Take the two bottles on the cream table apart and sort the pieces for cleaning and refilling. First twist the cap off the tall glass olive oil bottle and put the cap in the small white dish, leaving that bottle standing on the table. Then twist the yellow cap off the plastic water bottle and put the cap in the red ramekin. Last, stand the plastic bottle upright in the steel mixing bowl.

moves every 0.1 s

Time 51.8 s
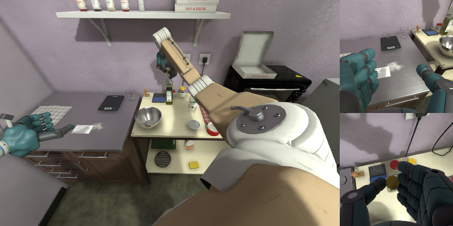C543 R503590452514584553597500475024t500463680i543513684m514513684r486513684l457513684e539569356 L366614346519539590598502478095t500562680i543441683m514441683r486441683l457441683e404604222

hold
R502497498 L501501495502501502500
R503497498500499500500 L501505493504501504500
R503497497500498500500 L502509490507501506500
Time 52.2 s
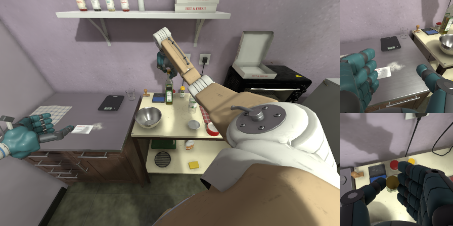C543 R503590452514584553597499475024t500463680i543513684m514513684r486513684l457513684e539569356 L366616345519537591597506477095t500562680i543441683m514441683r486441683l457441683e405605220

R502496497500497500500 L504511488510501508500
R501496498500496501500 L506514487511500510500
R501495498500495501500 L508515486512499511500
R501494498501493500500 L510515486512497512500
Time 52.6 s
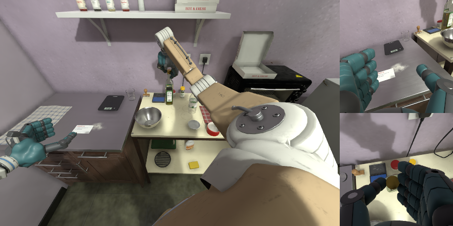C543 R504590452510584553598500481024t500463680i543513684m514514684r486513684l457513684e542569356 L368622341515525596595524479095t500562680i543441683m514441683r486441683l457441683e412614213

R501493498501491500500 L512514486512496512500
R502492498501487500500 L514512487511495512500
R502492499500485500500 L514511488509493512500
R502484500500486500500 L515509490508492511500
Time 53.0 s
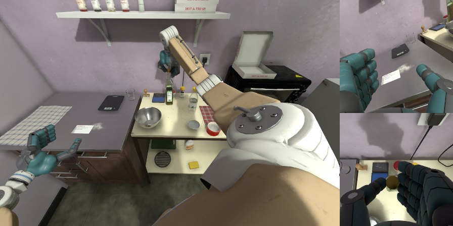C543 R504588453501584555600499499024t500464680i543513684m514513684r486513684l457513684e548569356 L373627336503511599590544492095t500562680i543441683m514441683r486441683l457441683e425623206

R502476496500489500500 L514507491507493509500
R502478479499494501500 L509504491504494507500
R504488462497499502500 L505502492502496505500
R509506456495502502500 L503499495501498502500
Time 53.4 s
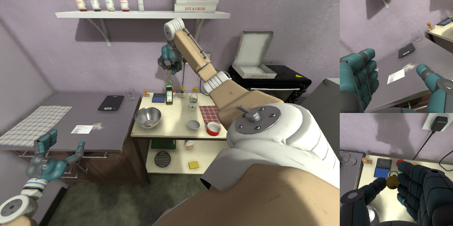C543 R504581445494584553600501509024t500464680i543513684m514513684r486513684l457513684e556566356 L377630333493504600584554504095t500562680i543441683m514441683r486441683l457441683e435627203

R513522458493503502500
R515532461491503502500
R515534463490503502500
R515534463489504502500
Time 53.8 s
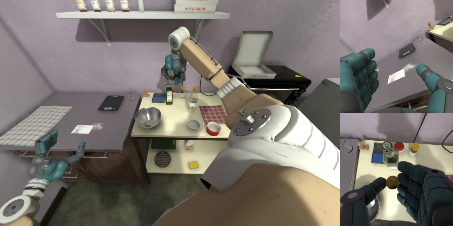C543 R510593428494589544600504505024t500464680i543513684m514513684r486513684l457513684e570570351 L377630333492503600584554504095t500562680i543441683m514441683r486441683l457441683e436627203

R515533462489504502500
R516533462489504501500
R517533463489505500500
R520533464489505500500
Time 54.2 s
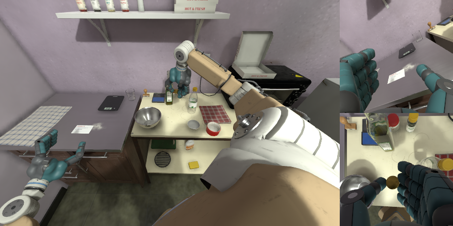C543 R516607413495595531600506498024t500464680i543513684m514513684r486513684l457513684e582572346 L377630333493503600584554504095t500562680i543441683m514441683r486441683l457441683e436627203

R522533465489505500500
R526533468489505500500
R528532471489505499500
R531531474489505499500
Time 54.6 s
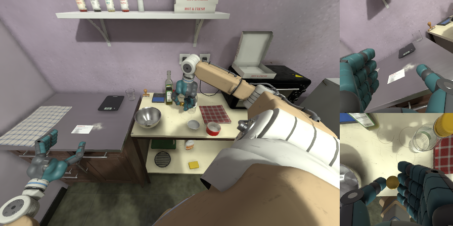C543 R525621401497598518599505491024t500464680i543513684m514513684r486513684l457513684e594570339 L377630333493504600584554504095t500562680i543441683m514441683r486441683l457441683e435627204

R532531475489505499500
R534531476491505499500
R532531478493504499500
R525530482495503499500
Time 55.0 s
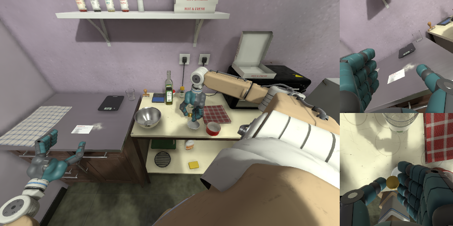C543 R541637390499600503598501483024t500464680i543513684m514513684r486513684l457513684e603567332 L377630333493504600584554504095t500562680i543441683m514441683r486441683l457441683e435627204

R516528488497502500500
R507523493
R502517497
R500509498
